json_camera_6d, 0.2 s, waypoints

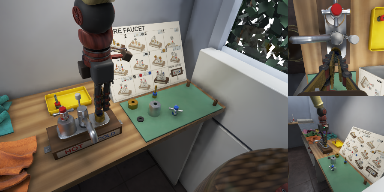R -137 30 544, -12 73 67, -52 -62 59, 7. Camera 1350, 9 -78 -62
{"arm": {"position": [-0.137, 0.030, 0.544], "rotation": [-0.846, 0.277, -0.455, -0.519, -0.622, 0.586], "gripper": 0.007}}

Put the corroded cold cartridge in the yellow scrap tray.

{"arm": {"position": [-0.138, 0.023, 0.543], "rotation": [-0.846, 0.277, -0.456, -0.526, -0.575, 0.627], "gripper": 0.000}}
